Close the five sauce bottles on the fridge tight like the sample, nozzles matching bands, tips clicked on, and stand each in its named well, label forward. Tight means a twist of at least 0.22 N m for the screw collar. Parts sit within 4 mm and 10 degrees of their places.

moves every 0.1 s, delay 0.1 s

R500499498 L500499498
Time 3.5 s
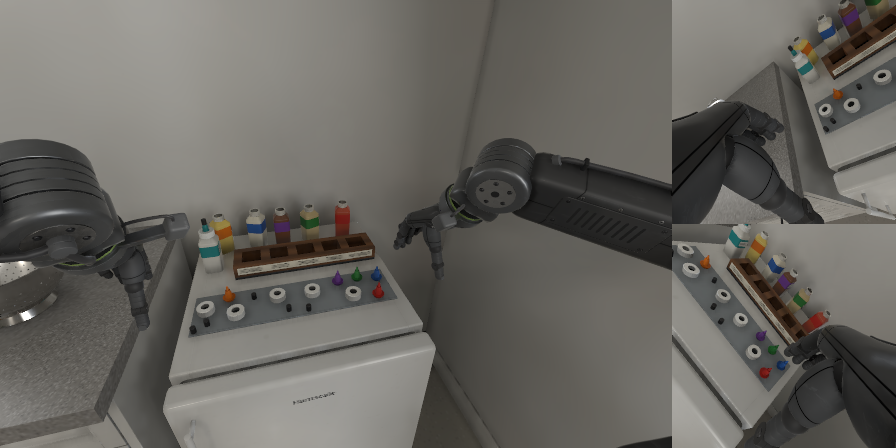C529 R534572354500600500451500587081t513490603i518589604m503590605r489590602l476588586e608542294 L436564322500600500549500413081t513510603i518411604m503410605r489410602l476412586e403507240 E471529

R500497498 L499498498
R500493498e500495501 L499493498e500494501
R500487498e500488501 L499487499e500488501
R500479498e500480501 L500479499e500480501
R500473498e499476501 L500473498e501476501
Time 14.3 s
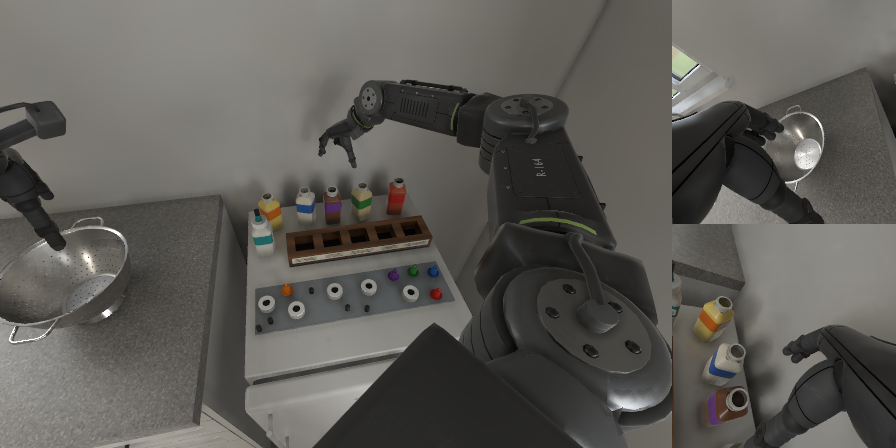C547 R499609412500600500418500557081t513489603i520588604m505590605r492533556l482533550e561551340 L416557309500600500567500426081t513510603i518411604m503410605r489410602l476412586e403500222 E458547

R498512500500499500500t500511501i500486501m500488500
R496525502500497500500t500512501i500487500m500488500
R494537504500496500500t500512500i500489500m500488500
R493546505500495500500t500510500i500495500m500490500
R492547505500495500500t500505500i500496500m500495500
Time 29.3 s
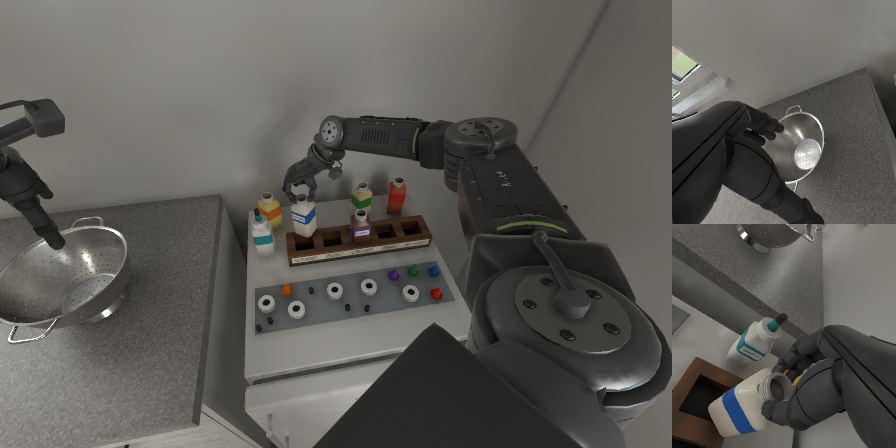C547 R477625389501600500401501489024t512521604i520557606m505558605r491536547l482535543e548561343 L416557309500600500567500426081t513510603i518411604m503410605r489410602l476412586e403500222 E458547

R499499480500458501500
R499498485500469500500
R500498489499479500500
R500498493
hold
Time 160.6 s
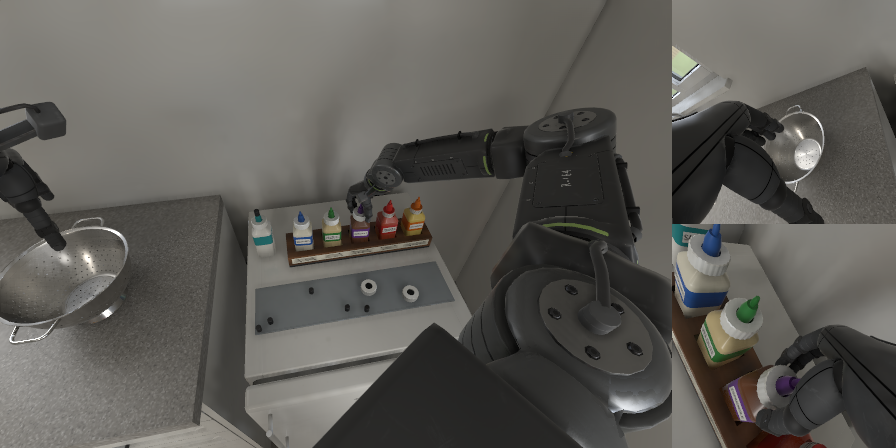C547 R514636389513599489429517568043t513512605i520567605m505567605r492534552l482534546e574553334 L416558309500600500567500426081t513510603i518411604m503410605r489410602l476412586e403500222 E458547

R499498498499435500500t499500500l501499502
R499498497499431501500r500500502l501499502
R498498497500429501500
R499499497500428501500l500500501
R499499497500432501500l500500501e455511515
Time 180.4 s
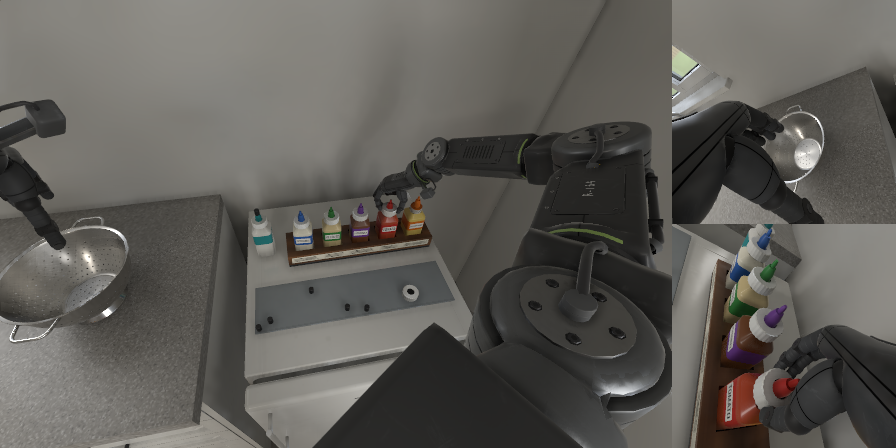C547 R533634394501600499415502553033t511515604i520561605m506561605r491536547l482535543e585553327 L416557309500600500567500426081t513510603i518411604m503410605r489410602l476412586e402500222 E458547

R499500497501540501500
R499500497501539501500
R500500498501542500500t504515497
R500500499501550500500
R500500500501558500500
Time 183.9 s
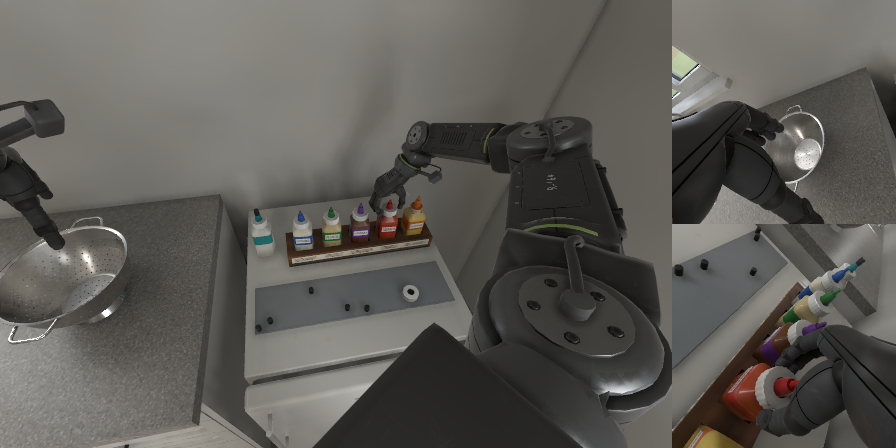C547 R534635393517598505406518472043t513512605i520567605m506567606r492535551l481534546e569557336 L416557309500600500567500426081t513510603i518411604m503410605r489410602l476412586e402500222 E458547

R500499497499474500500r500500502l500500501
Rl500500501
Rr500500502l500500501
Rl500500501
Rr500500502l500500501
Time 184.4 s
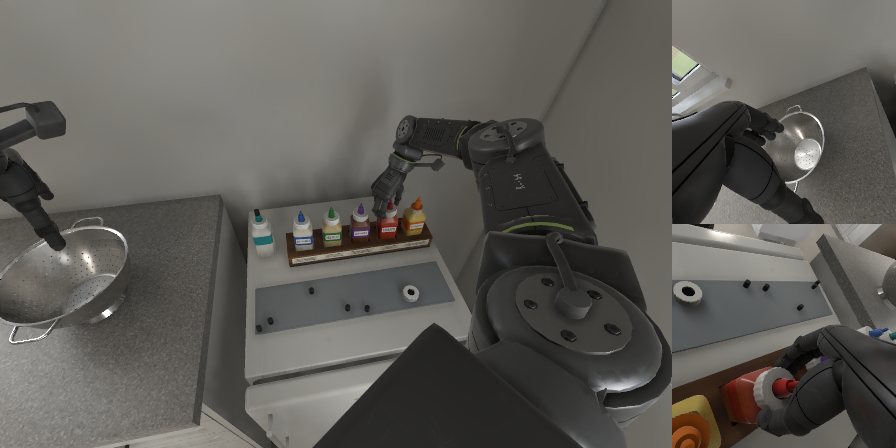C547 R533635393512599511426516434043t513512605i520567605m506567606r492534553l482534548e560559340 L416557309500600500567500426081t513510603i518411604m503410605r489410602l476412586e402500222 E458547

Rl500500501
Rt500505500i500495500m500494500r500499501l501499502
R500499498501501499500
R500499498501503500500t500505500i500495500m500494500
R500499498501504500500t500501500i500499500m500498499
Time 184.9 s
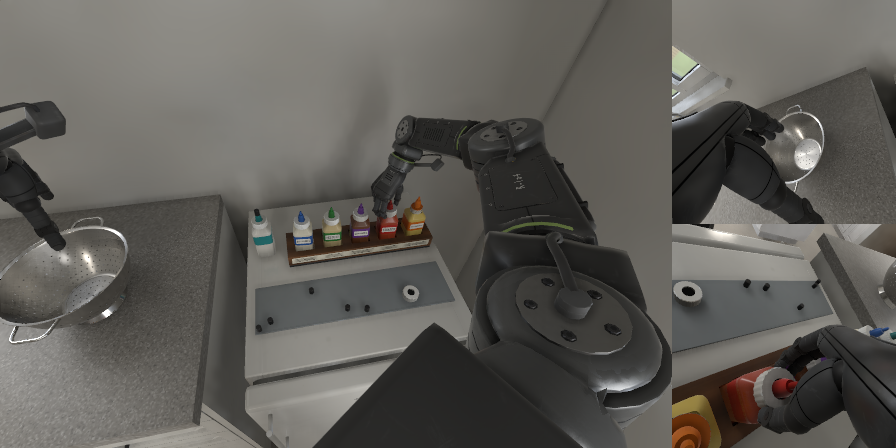C547 R534635393513598511426517435036t513514605i520563605m506563606r492534555l482533550e561559340 L416558309500600500567500426081t513510603i518411604m503410605r489410602l476412586e403500222 E458547

R500499498500507500500t501511498i499496499m499494498r500500499l500500499
R500499498500513500500t502521495i499491498m499490496r500500498l500500498
R500499499500527500500t503527492i499488497m499487495r500500497
R500499499500545500500t503525493m500487496l501500498
R500499499500560500500t503525492i498487497m500486496r500500498l501500498
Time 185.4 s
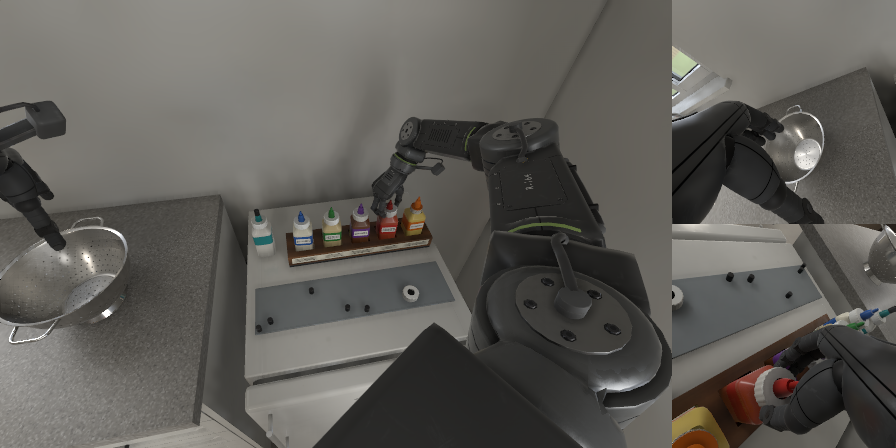C547 R534635393516598507410518459033t512517604i521562605m505562605r492533553l482533548e567558337 L416558309500600500567500426081t513510603i518411604m503410605r489410602l476412586e403500222 E458547

R500499499500568500500r500500498
R501499500501570500500r500500498l500500498
R501499500501569500500
R501499499501567501500t503525493r500500498l500500498
R501499499501565501500
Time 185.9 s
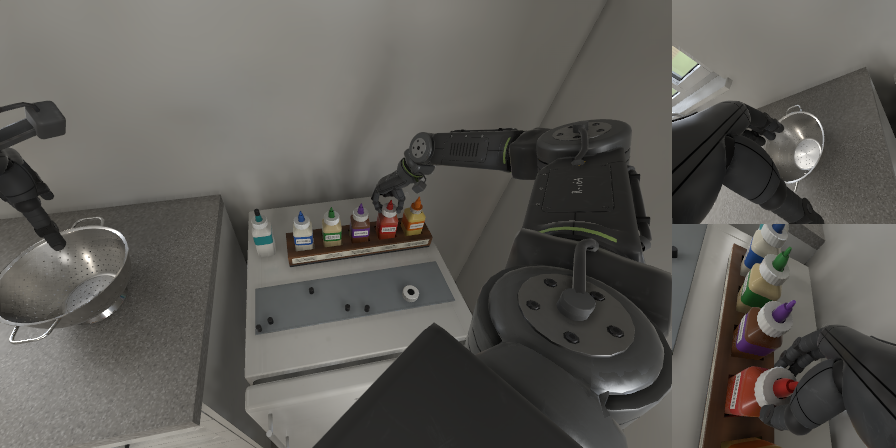C547 R534635393516598490418519555033t512517604i520562605m505562605r492533550l482533545e581554330 L416558309500600500567500426081t513510603i518411604m503410605r489410602l476412586e403500222 E458547

R501499498501564501500
R501499498501565500500r500501499l500501499
R501499498501568499500e493498507
R501499499501570499500
R501499499501571499500
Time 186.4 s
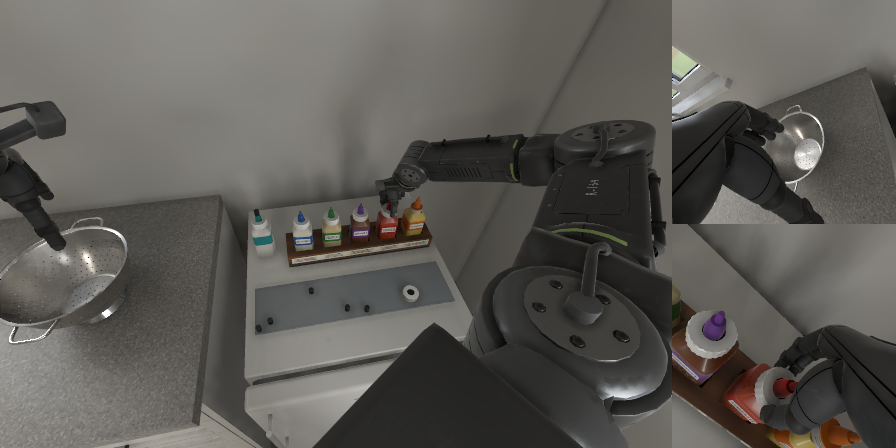C547 R533635393501598482490518598033t512517604i520562605m505562605r492534548l482534544e582553328 L416558309500600500567500426081t513510603i518411604m503410605r489410602l476412586e402500222 E458547

R501499498500571499500r500501499l500501499e472499520
R501499498500571499500
R501499497500571499500
R501499497500571499500
R500499496499571499500r499501499e456499521
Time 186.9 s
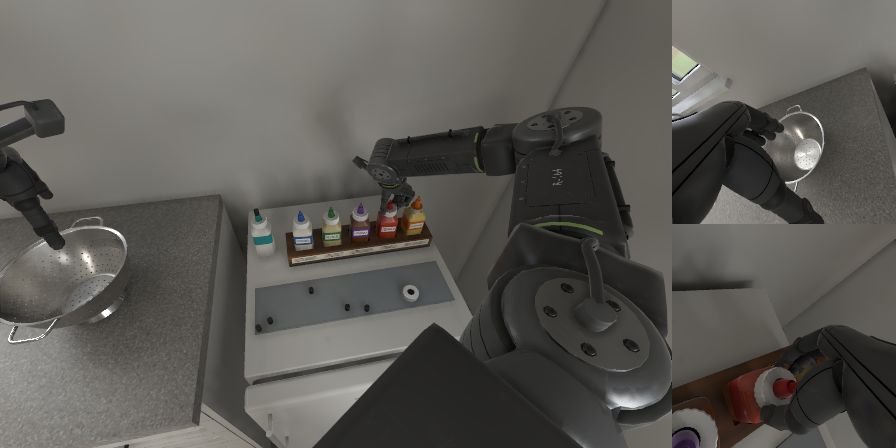C547 R534635393484598492586518549033t512517604i520562605m505562605r492535548l482535543e569554337 L416557309500600500567500426081t513510603i518411604m503410605r489410602l476412586e403500222 E458547

R500499496499566499500e455491519
R499498497499546499500e465491514
hold
R500498499500507499500
hold
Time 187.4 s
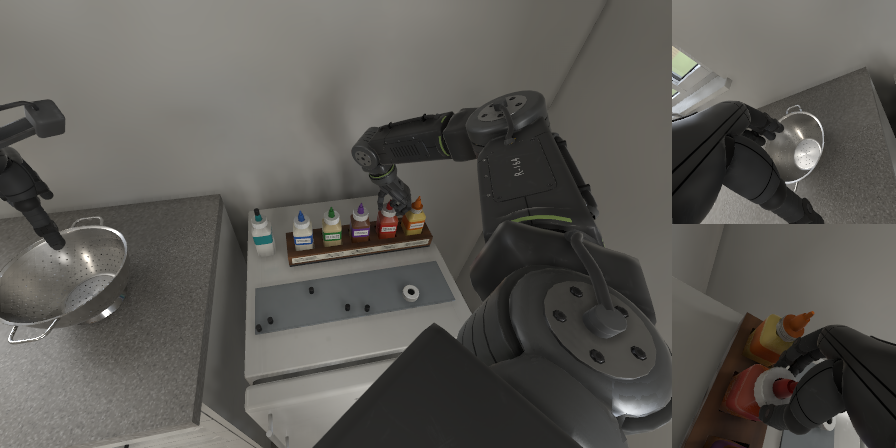C547 R534635393483598502598517490033t513516604i520562605m505562605r491536547l482535543e558551341 L416557309500600500567500426081t513510603i518411604m503410605r489410602l476412586e403500222 E458547

R500498498
hold
Rt501518496i499491499m500491498
R500498498500498500500t500505499i500497499m500497499
R500499498500497501500t500499500i500501500m500501500
R500499498500495501500t500499500i500501500
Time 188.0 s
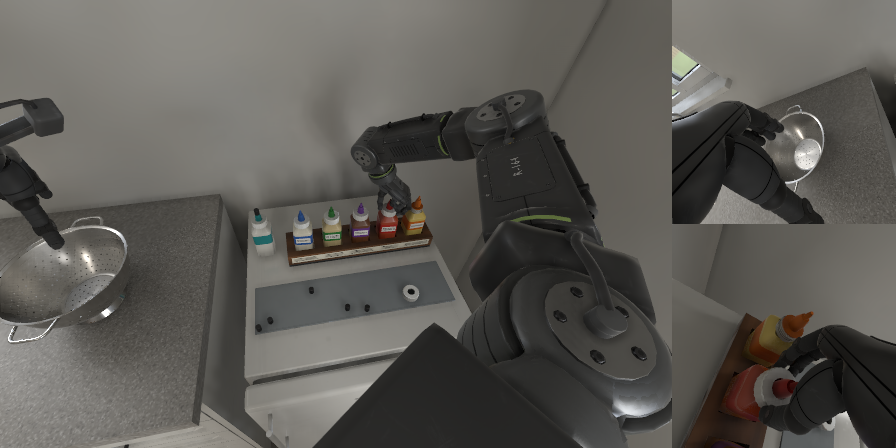C547 R534635393483599501598517492036t513515604i521563605m505563605r491536547l482535543e558551341 L416557309500600500567500426081t513510603i518411604m503410605r489410602l476412586e403500221 E458547

R500499498500490500500t500499500i500502500m500502500
R500499499500470500500t500498500i500502500m500502500
R500499500500449500500t500496500i499503500m500504500e523493492
R499499500500434501500m500502500
R499499499500429501500i499500500r500500502l500499503e539504482 Le500500502
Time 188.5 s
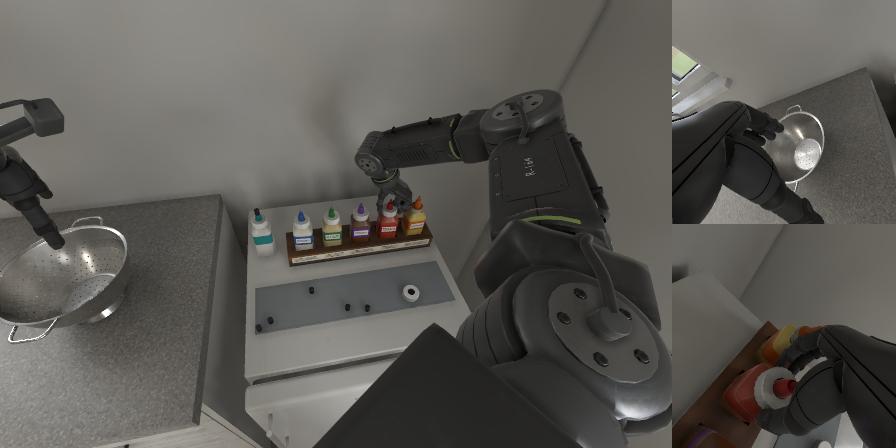C547 R534635393484598492590518540043t513511605i520567605m505567606r491536547l482535543e565550339 L416557309500600500567500426081t513510603i518411604m503410605r489410602l476412586e403500222 E458547

R499499499500428500500t499500500i500499500r500499503
R500498499501427500500t500501500r500499506l500499505
R499498499501427501500r500499505l500500503
R498498499501428501500r500499504
R499498498501431501500r500500502l501500501
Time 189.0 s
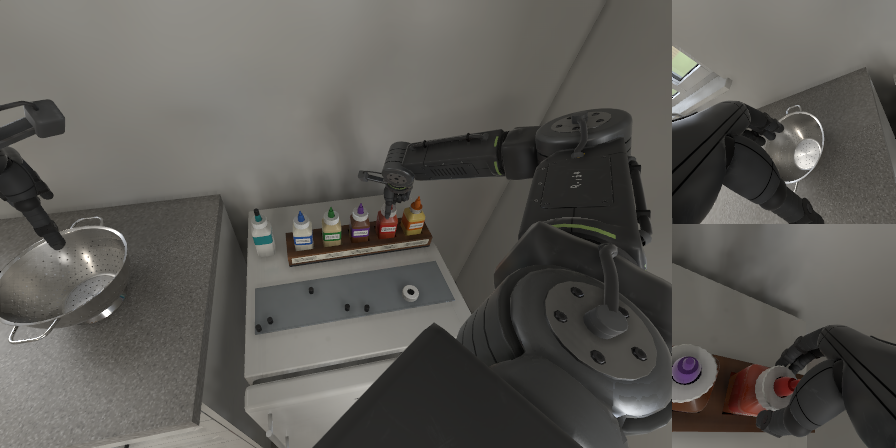C547 R533635393499598481507519598043t513511605i520566605m505567606r491534554l481534548e580552330 L416557309500600500567500426081t513510603i518411604m503410605r489410602l476412586e402500222 E458547

R499498499501434501500r500500501
R500498499501437501500
R499498499501438501500l500500501
R500499499500437501500
R499498498500434501500l500499501
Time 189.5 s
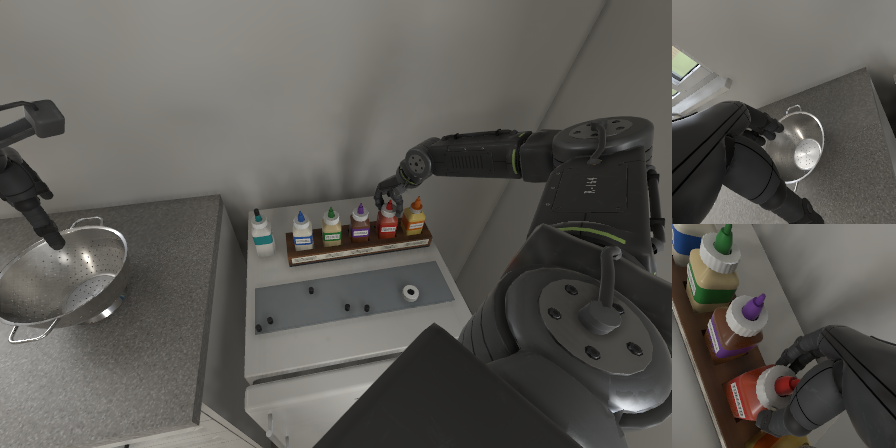C547 R534635393515598489424519562043t513511605i520566605m505567606r491534555l482534549e581553329 L416557309500600500567500426081t513510603i518411604m503410605r489410602l476412586e402500222 E458547

R499498498500430502500
R498498497500428502500
R498498497500427502500
R499499497500427501500e450512524
R499499497499438500500
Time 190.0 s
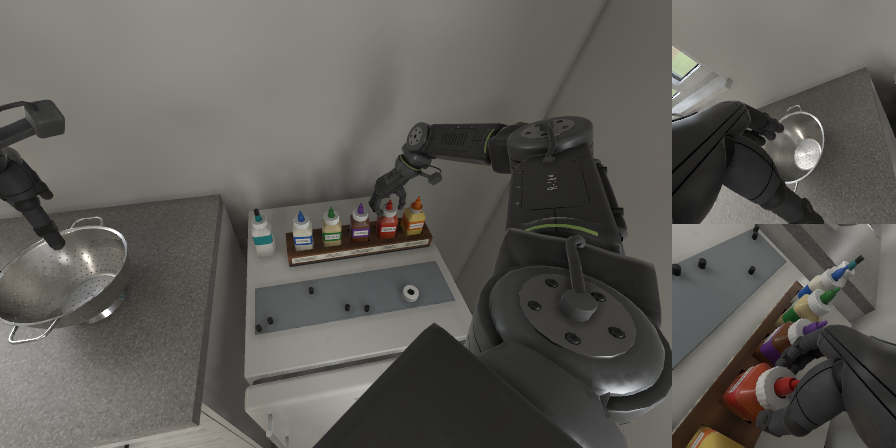C547 R534635393516599507409517463043t513511605i520566605m505567606r491534555l482533549e567557337 L416557309500600500567500426081t513510603i518411604m503410605r489410602l476412586e402500222 E458547

R499498498500461500500i500501500r500500501
R500498498500483499500
R501498498500495499500
hold
hold
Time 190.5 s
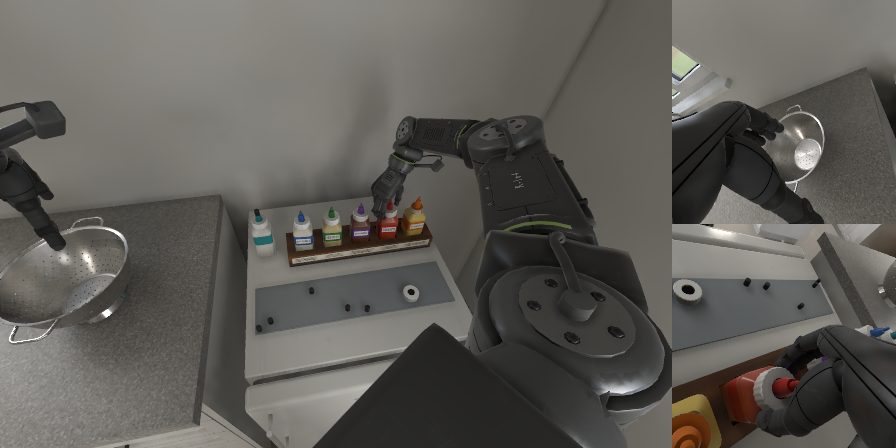C547 R534635393512599512426517434043t513511605i520567605m505567606r491534555l482533550e560559340 L416557309500600500567500426081t513510603i518411604m503410605r489410602l476412586e403500222 E458547

hold
R500499498500501500500t500505500i500495500m501495500
R500499498500502500500
R500499498500503500500t500505500i500495500m500494500
R500499498500505500500t500501500i500499500m500499500
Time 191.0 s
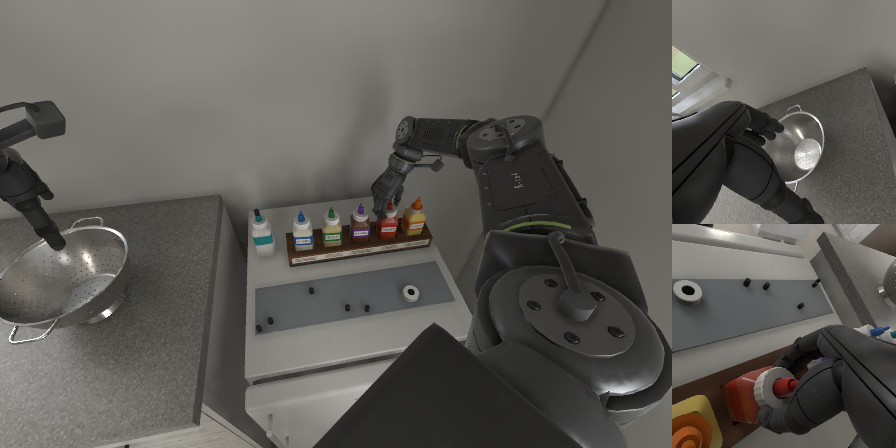C547 R534635393513599511425517436037t512514605i520563605m506563606r491534555l482533550e560559340 L416557309500600500567500426081t513510603i518411604m503410605r489410602l476412586e403500222 E458547

R500499498500510500500t501510498i499496499m500495498r500500499
R500499498500519500500t502520495i499491498m500491496r500500497l501500498
R500499499501537499500t503526493i499488498m499488496
R500499499501556499500
R500499499501568500500t503525493i499487497m499487496r500500498l501500498
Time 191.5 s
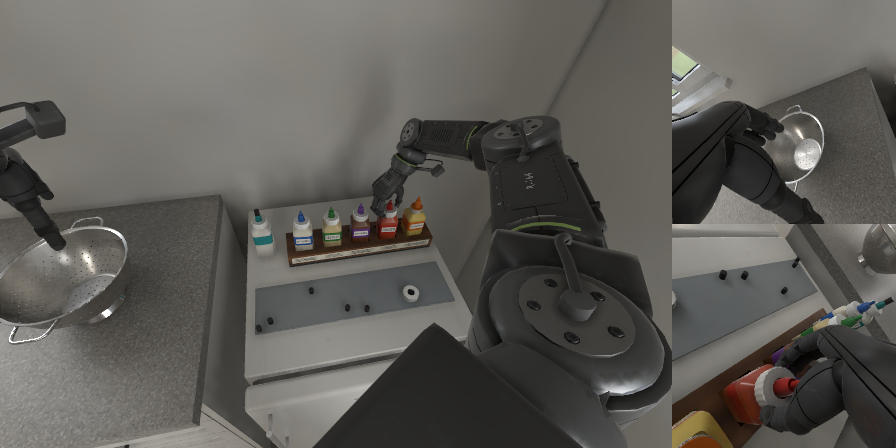C547 R534636393518598505407518469033t512516604i520562605m505562605r492534553l482533548e568557337 L416557309500600500567500426081t513510603i518411604m503410605r489410602l476412586e403500222 E458547

R501499499501573501500r500500498e538487481
R501499500501570501500t504525493i498487497r500500498l500500498
R500499500501566501500
R500499499501563501500r500500498l500500498
R501499499501562501500
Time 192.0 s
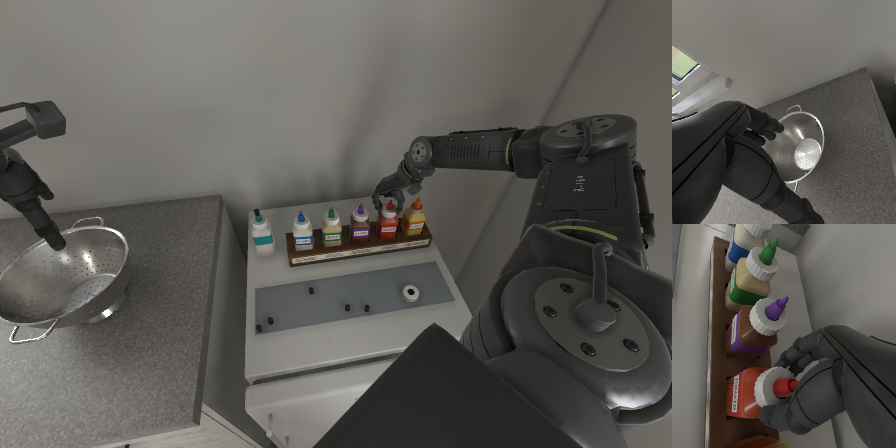C547 R534636393514598488425518563033t512516604i520562605m505562605r492534550l482533545e581553330 L416558309500600500567500426081t513510603i518411604m503410605r489410602l476412586e403500222 E458547

R501499498501563500500
R501499498500567500500r500501498l500501499
R501499498501571499500
R501499499501573499500
R501498499501574499500
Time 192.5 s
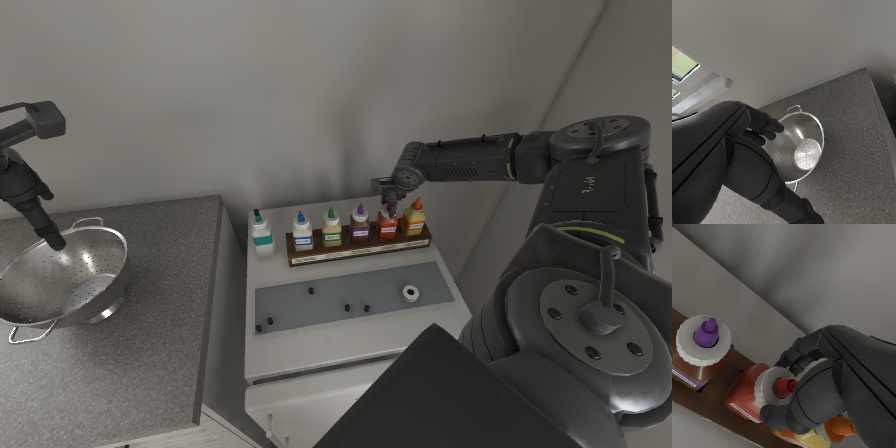C547 R533636393497598482512518598033t512516604i520562605m505562605r492535548l482534543e580553330 L416557309500600500567500426081t513510603i518411604m503410605r489410602l476412586e402500222 E458547

R502499498500574499500
R501499497500575499500e463500522
R501498497500574498500
R500498497500567498500
R500498496499545498500
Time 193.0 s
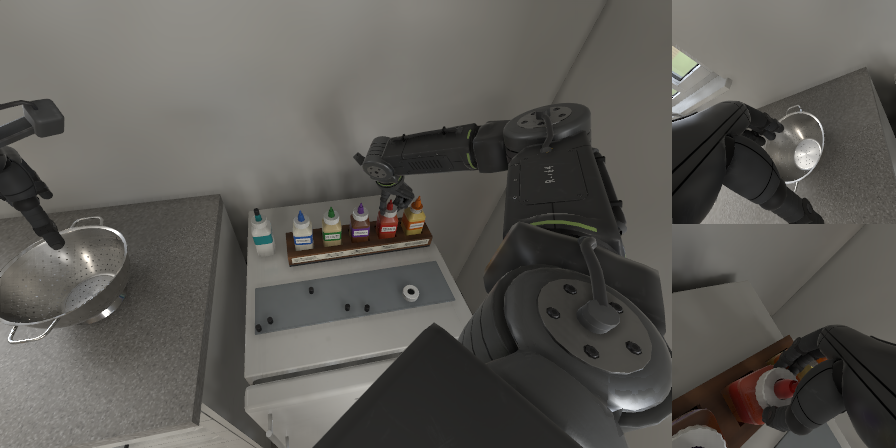C547 R534635393483598493588518544033t509517604i521561605m505563605r492535548l482534543e569552336 L416557309500600500567500426081t513510603i518411604m503410605r489410602l476412586e403500221 E458547

R500498495499523499500t510525493i498490498m499485496r500501499l500501499
hold
Rt514524493
Ri496489497r499501500
R500498497499500500500t509516496i497492498m500490497r500501500
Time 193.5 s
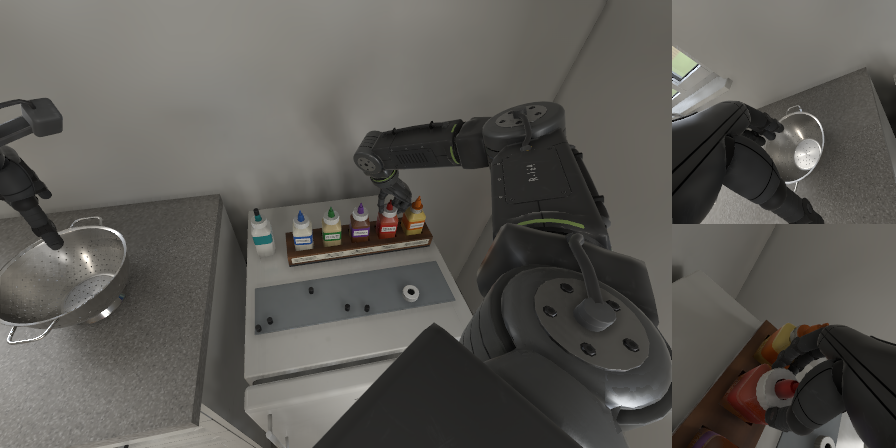C547 R533635393483598498597517517032t508518604i522561605m505563605r492536547l482535542e563553339 L416557309500600500567500426081t513510603i518411604m503410605r489410602l476412586e402500221 E458547

R500498497499497500500t501504500i499498500m500498500r501500500
R501498497500495500500t499499500i500501500m500501500r500499500
R501498497500494500500t499499500m500501500
R501498498500492499500t500499500i500501500m500502500
R500496498500483497500t500498500i500502500m500503500
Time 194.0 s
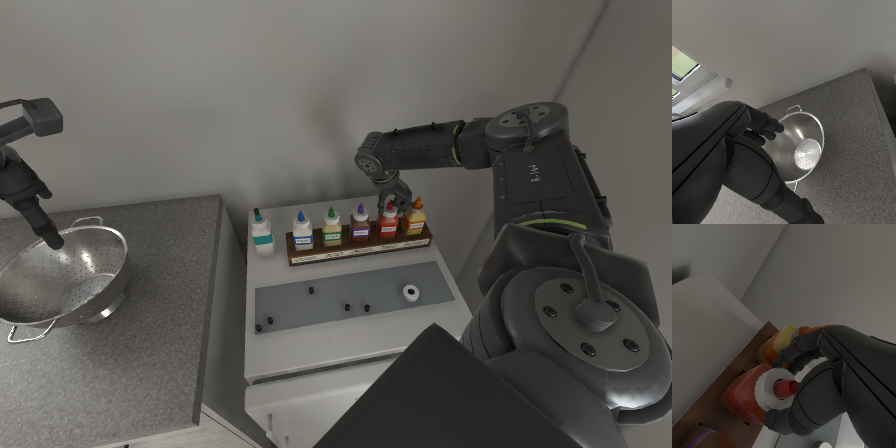C547 R534635393483599496596517524037t507515604i523563605m505565605r492535547l482535542e564553339 L416557309500600500567500426081t513510603i518411604m503410605r489410602l476412586e403500222 E458547

R499491499502476495500t502493500i499507500m500507500r500500501l500500501e506494498
R499481497503478494500t504490500i499511500m500509500r500499505l500499503e509491497
R499472495503481494500t504493500i498508500m500505500r500499504l501498505e513487495
R501467490504475494500t503497500i498503500m500501500l500499503e525490488
R502468485504462495500t502500500r500500502e537495479
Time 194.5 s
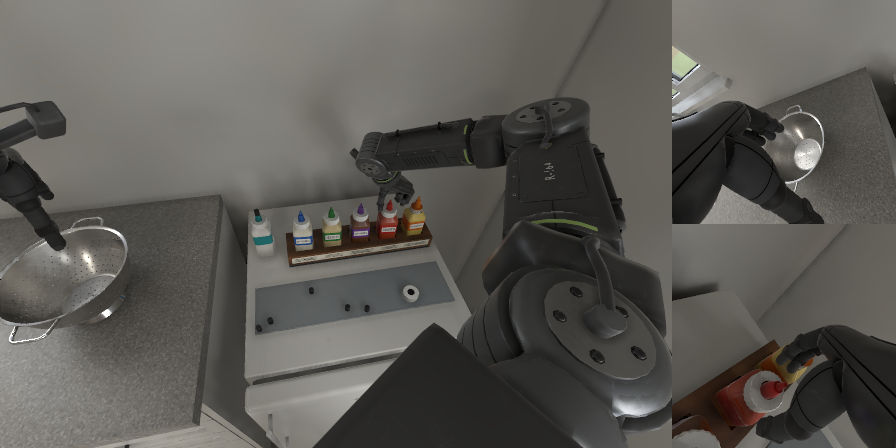C547 R534629392492600495586509550055t510506604i521573605m505574606r492534551l482533546e568551337 L416557309500600500567500426081t513510603i518411604m503410605r489410602l476412586e403500222 E458547

R505479479505449495500l500500501
R506489476505441496500r500500502
R506497474504438498500r500500502l501500501
R506499474502439500500l501500501e548513450
R506501474501441500500r500500502l500500501e541512451
